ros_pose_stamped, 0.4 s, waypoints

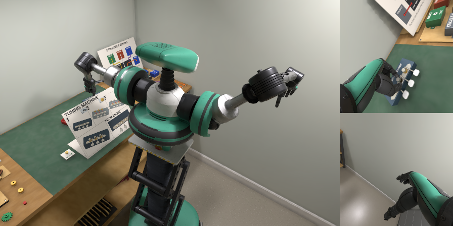R 391 -450 418, 0 0 -100, 100 0 0, 96, tips 15 -12 123, 21 106 124, 4 106 125, -13 107 122, -28 104 102. L 242 760 58, -2 0 -100, -64 -77 1, 7, tips 15 -31 124, 15 -63 126, 6 -44 65, -10 -42 58, -22 -41 52. Base. Camera -763 -430 1092, 69 37 -62, 50 -86 5
right_pose: {position: {x: 0.3909, y: -0.4502, z: 0.4178}, orientation: {x: -0.707, y: -0.707, z: 0.001, w: 0.002}}
right_gripper: {position: 0.0960}
right_thumb: {thumb_x: 0.0149, thumb_y: -0.0120, thumb_z: 0.1231}
right_index: {index_x: 0.0211, index_y: 0.1056, index_z: 0.1242}
right_middle: {middle_x: 0.0039, middle_y: 0.1063, middle_z: 0.1253}
right_ring: {ring_x: -0.0125, ring_y: 0.1067, ring_z: 0.1216}
right_little: {little_x: -0.0282, little_y: 0.1044, little_z: 0.1022}
left_pose: {position: {x: 0.2422, y: 0.7599, z: 0.0582}, orientation: {x: 0.939, y: -0.343, z: -0.009, w: 0.001}}
left_gripper: {position: 0.0073}
left_thumb: {thumb_x: 0.0146, thumb_y: -0.0314, thumb_z: 0.1240}
left_index: {index_x: 0.0152, index_y: -0.0632, index_z: 0.1256}
left_middle: {middle_x: 0.0064, middle_y: -0.0441, middle_z: 0.0647}
left_ring: {ring_x: -0.0103, ring_y: -0.0422, ring_z: 0.0580}
left_little: {little_x: -0.0217, little_y: -0.0411, little_z: 0.0523}
base: {forward: 0.0000, left: 0.0000, turn_left: 0.000}

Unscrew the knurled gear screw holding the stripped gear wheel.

right_pose: {position: {x: 0.3908, y: -0.4502, z: 0.4179}, orientation: {x: -0.707, y: -0.707, z: 0.001, w: 0.001}}
left_pose: {position: {x: 0.2418, y: 0.7614, z: 0.0590}, orientation: {x: 0.911, y: -0.413, z: -0.007, w: 0.002}}
left_gripper: {position: 0.0064}
left_index: {index_x: 0.0152, index_y: -0.0628, index_z: 0.1252}
left_middle: {middle_x: 0.0065, middle_y: -0.0429, middle_z: 0.0706}
left_ring: {ring_x: -0.0103, ring_y: -0.0400, ring_z: 0.0619}
left_little: {little_x: -0.0217, little_y: -0.0406, little_z: 0.0548}
